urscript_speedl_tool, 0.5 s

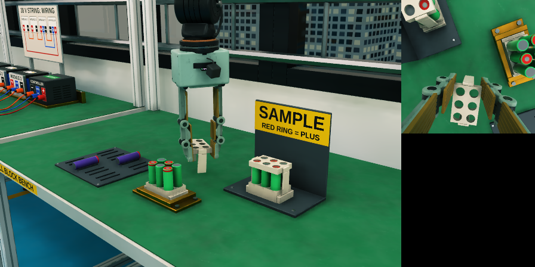R -4 349 1021, 1 100 0, -96 1 -28, 51. Camera 1231, -1 29 96, 100 2 0

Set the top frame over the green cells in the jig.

speedl(in_tool([0.086, 0.130, -0.140, -0.02, 0.02, -0.58]), a=5)
rq_move(190)
